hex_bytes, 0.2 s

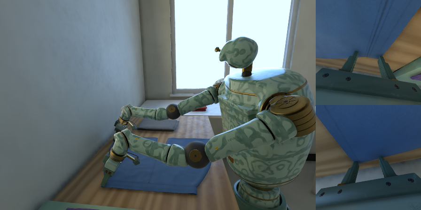R -299 501 1077, -46 89 7, -15 0 -99, 55. L -246 498 659, -46 88 6, -15 -1 -99, 55. Base. Camera 1298, -1 26 97, 100 5 0

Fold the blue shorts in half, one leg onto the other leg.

8008008008008008007FF80580080A800800800802800800800
